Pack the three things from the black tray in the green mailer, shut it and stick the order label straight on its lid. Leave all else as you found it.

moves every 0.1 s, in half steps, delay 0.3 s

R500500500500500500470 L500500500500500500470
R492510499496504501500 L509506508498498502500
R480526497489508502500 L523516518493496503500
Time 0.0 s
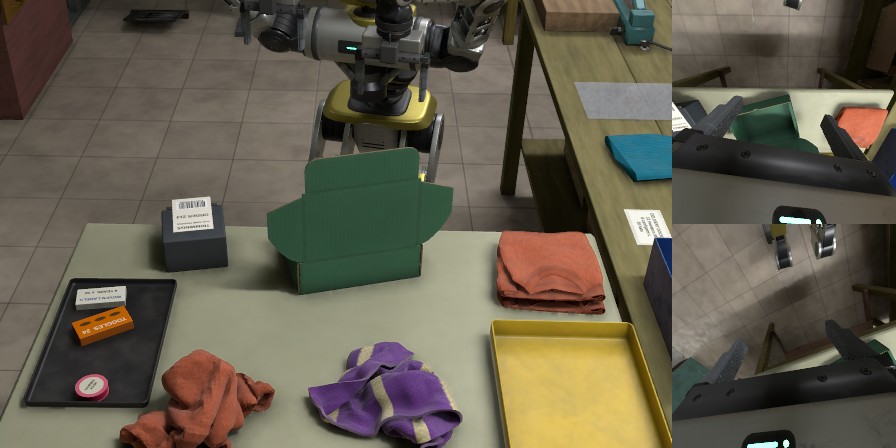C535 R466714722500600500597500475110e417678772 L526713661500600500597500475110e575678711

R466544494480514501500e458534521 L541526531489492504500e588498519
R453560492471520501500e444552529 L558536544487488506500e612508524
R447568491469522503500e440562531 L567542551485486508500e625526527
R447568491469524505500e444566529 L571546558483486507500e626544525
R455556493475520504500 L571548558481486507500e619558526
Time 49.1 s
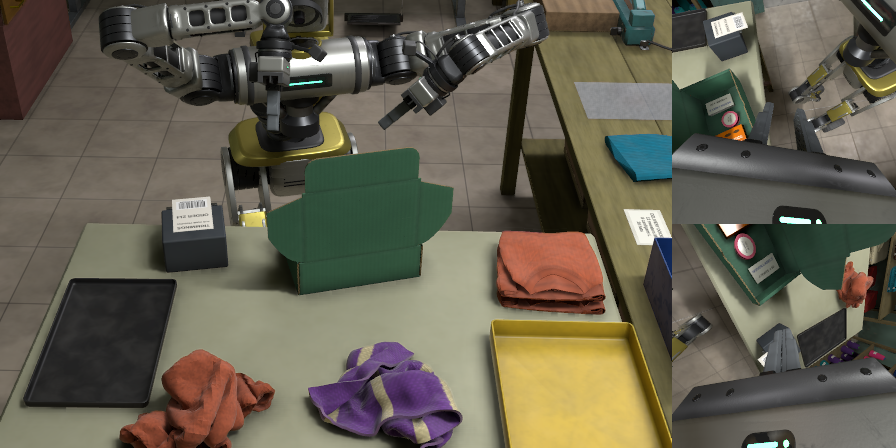C535 R470718636497587450495450414000e400680661 L523728662431572509534521592030e599700717

R518492489498496500500 L509500483501496504500
R538484478496492499500 L520500465505490509500
R560476465496488499500 L534500443508482513500
R574470457494486499500 L542498428509478518500
R581466452492484499500 L548498419511476522500e496514473
R581466451490482498500 L551500413513474522500e493512470
R581464451490482498500 L551500411511474522500e491514466
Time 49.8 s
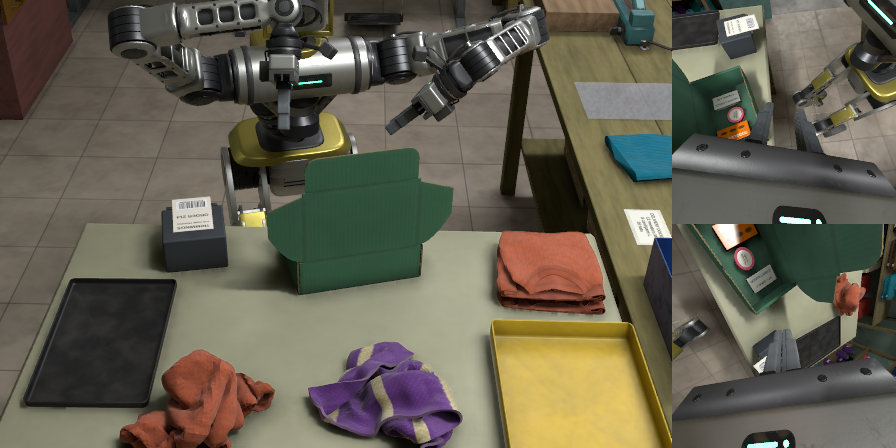C535 R477715632499586448499448414000e406679659 L527728655426567506526520594030e599702715

R583466451492482499500 L551498411511474522500
R583466449492484499500 L553498409511474522500
R578468446492484499500 L553498411511474522500
R567478438494486499500 L548498417511474520500
R552486432494492499500 L543498426509478518500
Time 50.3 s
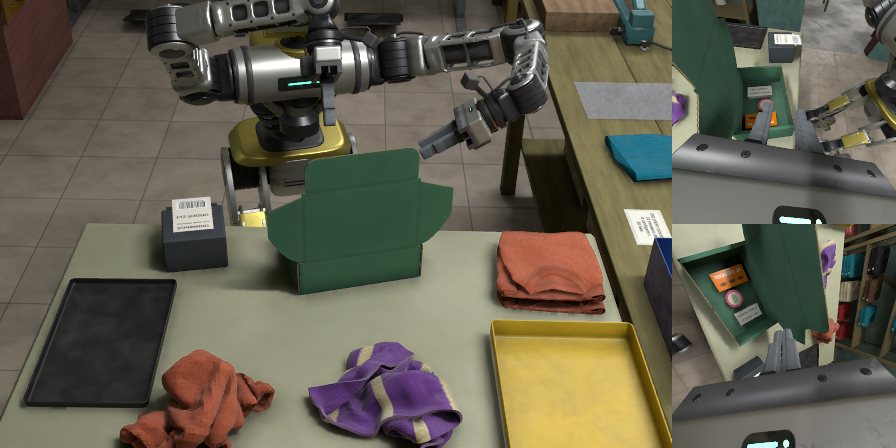C535 R499706619508582443511443419000e425678657 L541727632414550494500512599030e597706706

R532496438496496499500 L534498443506482513500
R518500454 L523500461505488509500
R506500475 L511498480503494507500
hold
hold
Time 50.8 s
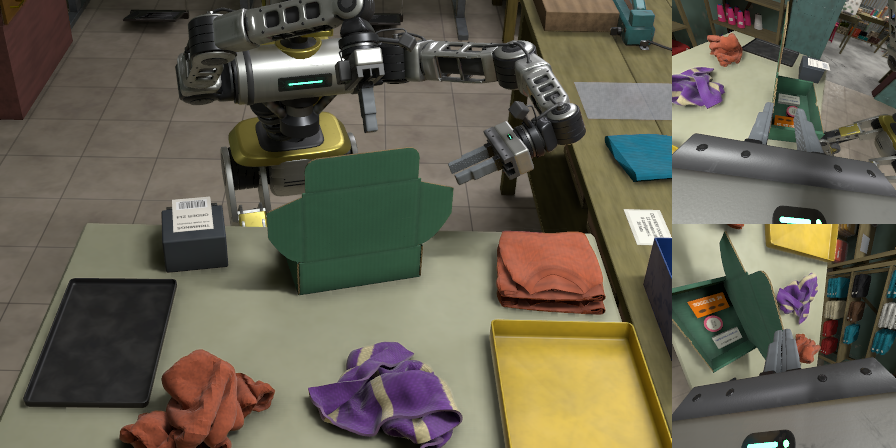C535 R516701601514579441519439423000e445683657 L554727611409536479478501597030e591713693

hold
hold
hold
hold
L502500498
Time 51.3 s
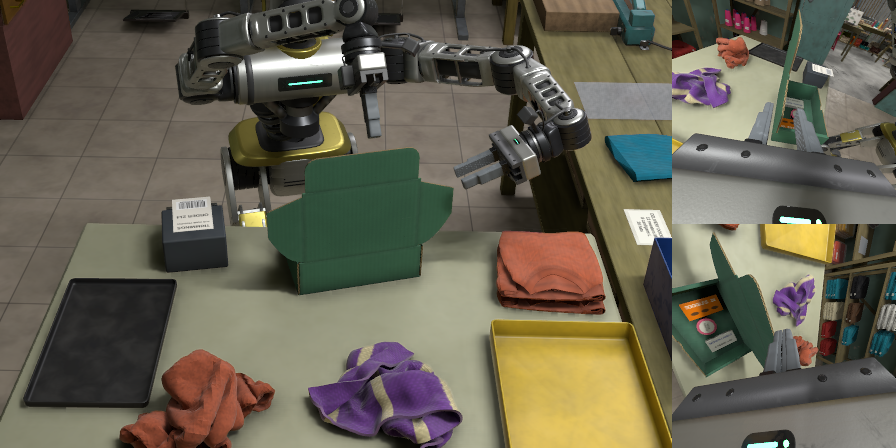C535 R516701599515579440519439423000e445683657 L555727609409534478476500597030e591713692

hold
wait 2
R501510492 L484506497e498492500
R503520484 L467512493
R503526480 L449518488
R505526483 L437524486
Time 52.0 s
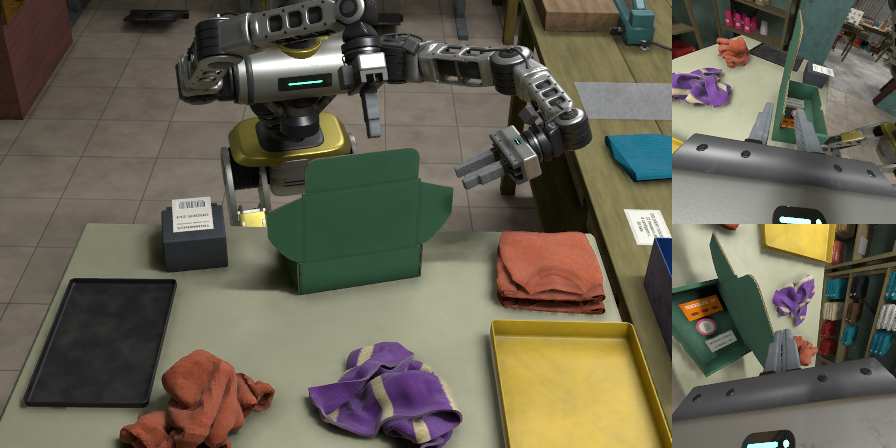C535 R516701599515579440519438423000e445683657 L555727609409534477476500597030e590713691

R505524485 L434526485
R503524482 L437524486
R503524482 L451518490
R503522484 L467512493
R503514492 L483506495
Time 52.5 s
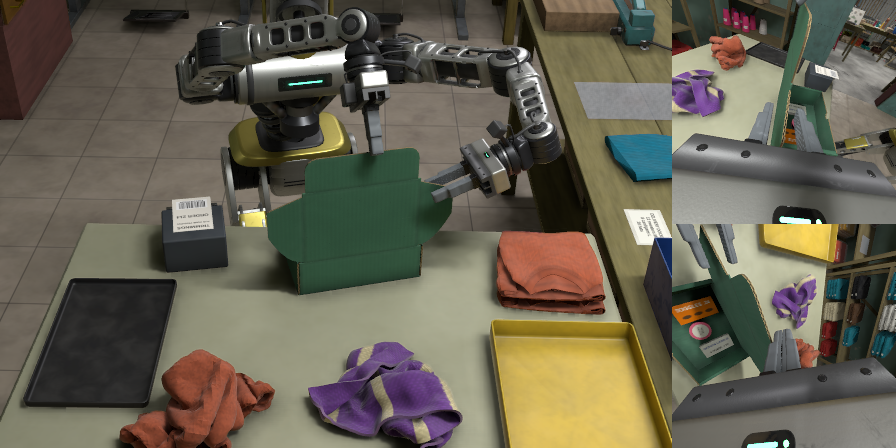C535 R517708594515579440519439423000e446687654 L538733605409534478476500597030e589714689

hold
R500500500
L502500502500498500470
hold
hold
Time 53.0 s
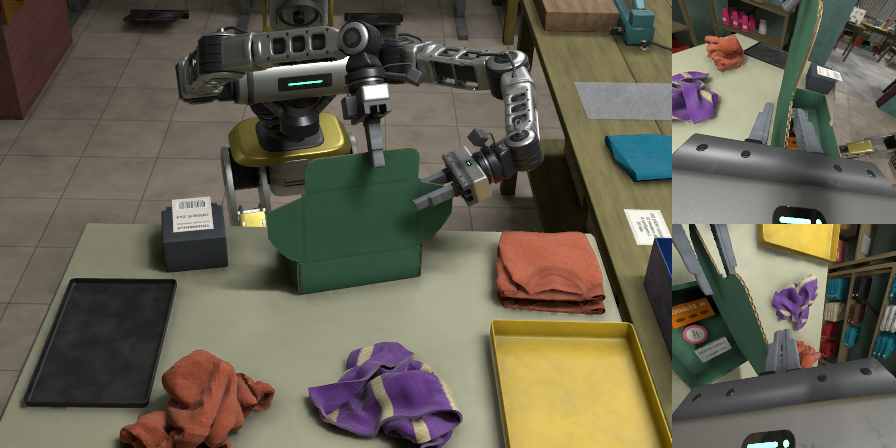C535 R518711592515579440519439423000e447689653 L534735604409534478476500597030e588714688

hold
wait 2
R495496517
R490496537
R487504555
R486518561
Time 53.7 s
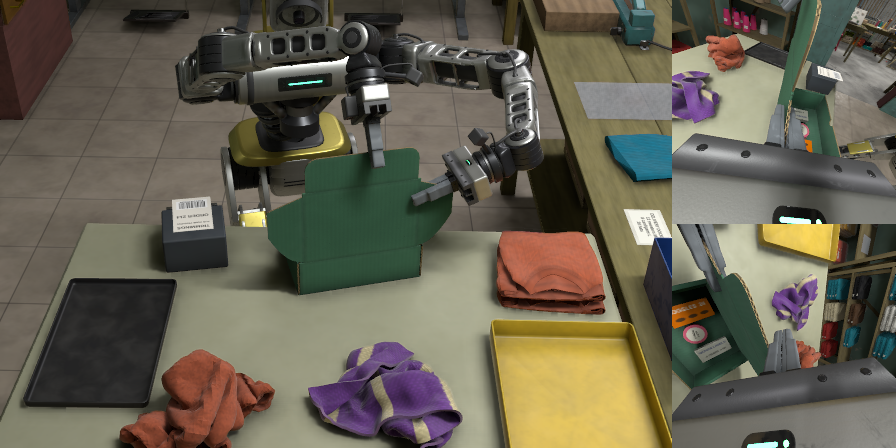C535 R518711592515579440519439423000e447689653 L534735604409534477475500597002e588714689

R487528557
R491534543e471492501
R493538529
R496544522
R498548512
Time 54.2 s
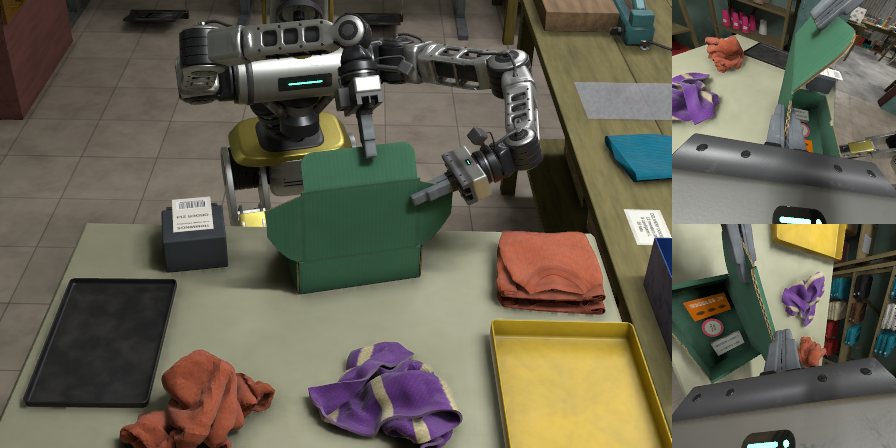C535 R514714604515578440519438424000e437685653 L534735604409534477476501597002e588714689

R499552504
R500554500
R500556498
R500552498
R500540498
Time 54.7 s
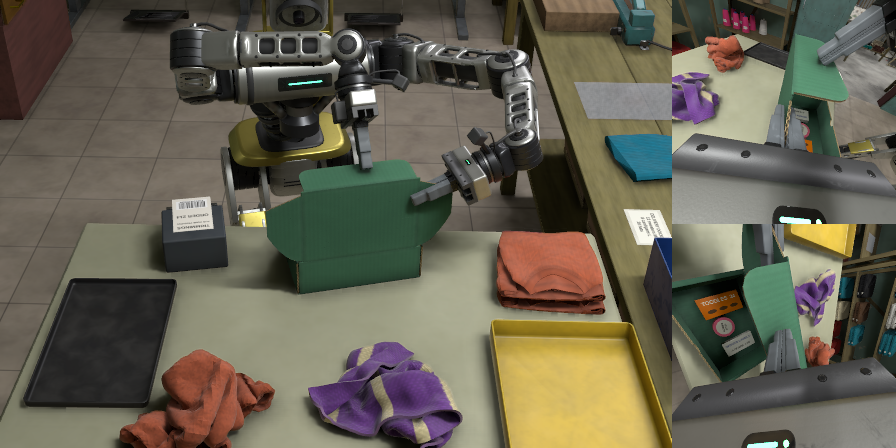C535 R513724609515578439519438424000e434686651 L534735604409534477476501597002e588714689

R500506500
R500472500
R503436492
R503416482502498498530 L500500502500502498524
R486424473509496493500
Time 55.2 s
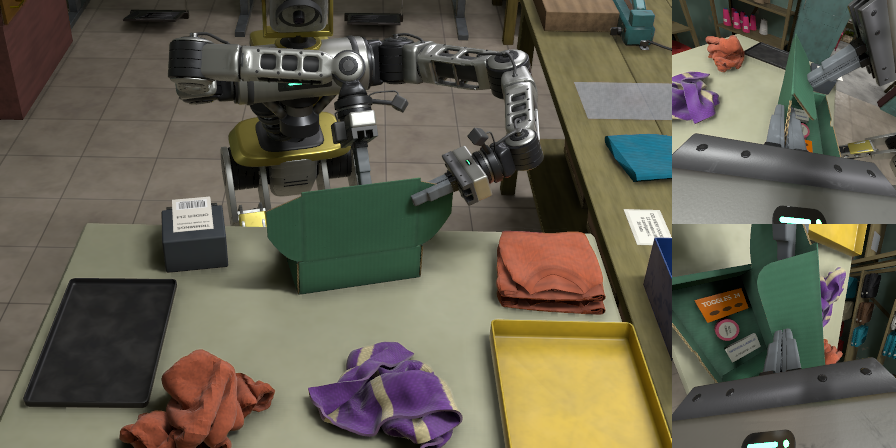C535 R513731609515579440519438424000e433688650 L534735604409534477475500597002e588714689

R466442470518494489500
R448468473525494484500 L498500498500500500500
R438488480527492482500
R434496483530492481500
R434498485532490481500
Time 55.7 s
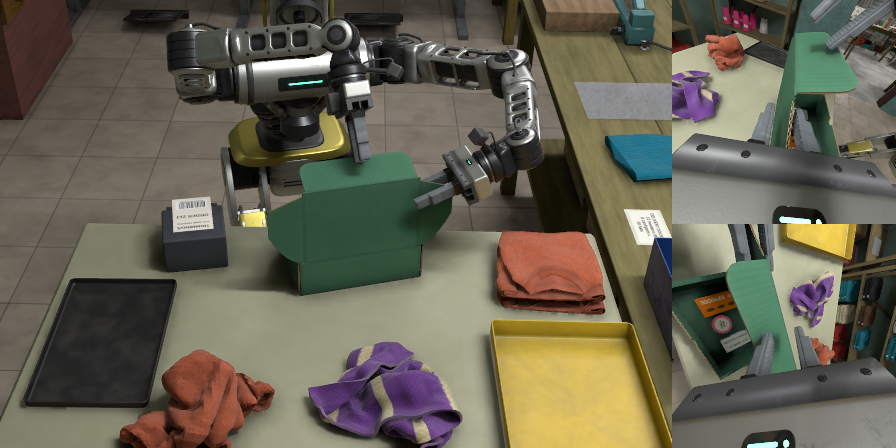C535 R509714604521583448518445419030e428687650 L534735604409535477476500597026e588714688

R436500483532490481500 L504500503501500496500
R434502481530492481500 L508500503502500490500
R435510479530492481500 L514500502505500485500
R435518473532492481500 L516502503506500479500
R436528467531490483500 L517502505506500475500e488466500
